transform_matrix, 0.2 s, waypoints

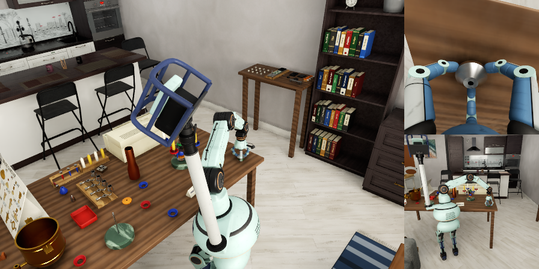R -97 -647 17, 0 -1 -100, 77 64 -1, 51, tips 0 -34 140, 29 17 136, -29 16 136. Base. Camera -315 1020 1230, 24 -82 -52, -97 -25 -6
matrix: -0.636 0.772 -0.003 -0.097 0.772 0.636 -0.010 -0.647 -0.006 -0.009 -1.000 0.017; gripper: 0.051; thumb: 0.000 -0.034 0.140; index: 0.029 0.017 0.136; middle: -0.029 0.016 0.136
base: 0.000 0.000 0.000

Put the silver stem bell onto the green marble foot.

matrix: -0.636 0.772 -0.005 -0.097 0.772 0.636 -0.011 -0.647 -0.006 -0.011 -1.000 0.025; gripper: 0.036; thumb: 0.000 -0.019 0.134; index: 0.011 0.006 0.128; middle: -0.011 0.007 0.129
